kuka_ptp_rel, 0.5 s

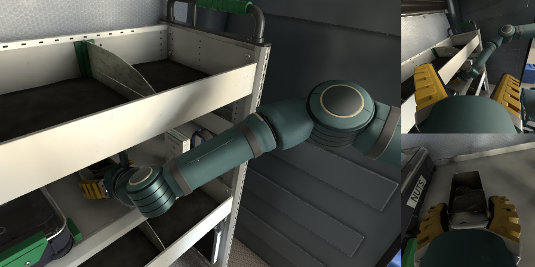R joints -7 83 37 67 39 -55 104, 767 142 848, 90 1 -44, 1 -100 0, 67. L joints 48 10 6 105 64 91 27, 459 356 1139, 45 -89 -7, -82 -38 -42, 87. Torso joints 30. Camera 322 316 1261, 57 -62 -54, -71 -70 5

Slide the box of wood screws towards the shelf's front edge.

R: PTP_REL {A1 2.27, A2 -2.92, A3 -0.14, A4 8.13, A5 -1.90, A6 -3.22, A7 3.70}
R: GRIP(36.7)
L: GRIP(87.1)
